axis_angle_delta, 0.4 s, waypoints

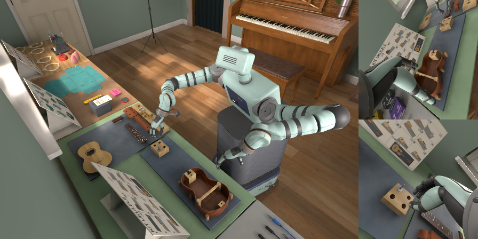R 649 -39 117, 2 6 -100, 97 23 3, 19, tips 13 24 104, 20 55 105, 5 55 105. L 472 361 200, 0 0 -100, -94 35 0, 81, tips 13 10 103, 18 -89 104, 3 -90 105. Base. Camera 885 832 1003, -29 -69 -66, -90 44 -7

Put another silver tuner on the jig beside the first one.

right position: -6.1 -14.8 -1.6; rotation: -0.98 0.22 0.01 3.0; gripper: 1.9; thumb: 0.0 0.0 0.0; middle: 0.0 0.0 0.0
left position: 0.0 -0.1 0.1; rotation: 0.99 -0.10 0.10 0.2
base: 0.0 0.0 0.0
